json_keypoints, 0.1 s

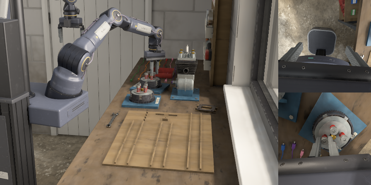R 629 -392 96, 0 0 -100, -61 79 0, 18. L 377 -20 291, 0 0 -100, 0 -100 0, 110. Base. Camera -1390 -1011 668, 90 31 -31, 33 -94 0
{"right": {"points": [629.0, -391.5, 215.8, 640.4, -406.7, 95.9, 617.5, -376.8, 95.8]}, "left": {"points": [377.6, -19.8, 411.1, 377.3, -84.7, 291.0, 377.3, 45.3, 291.2]}, "base": [0.0, 0.0, 0.000]}

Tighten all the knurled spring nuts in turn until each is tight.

{"right": {"points": [629.1, -392.6, 215.8, 643.4, -411.7, 95.8, 614.5, -373.8, 95.8]}, "left": {"points": [377.3, -19.8, 411.2, 377.1, -84.7, 291.1, 377.1, 45.3, 291.2]}, "base": [0.0, -0.1, 0.000]}
